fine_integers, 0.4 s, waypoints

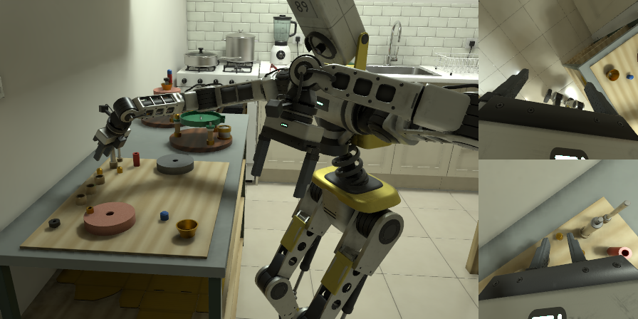R 629 -453 83, 35 -45 -82, -79 -61 0, 34. L 396 280 254, 30 6 -95, 21 -98 0, 110. Base. Camera 776 880 575, -41 -83 -37, -90 44 2
62897,-45270,8270,24818,-12236,7834,3400,39570,28004,25353,-30542,-3216,-4830,11000,0,0,0

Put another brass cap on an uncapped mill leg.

62922,-45258,6595,24847,-12230,7849,3400,39555,28015,25349,-30542,-3219,-4832,11000,-1,1,2
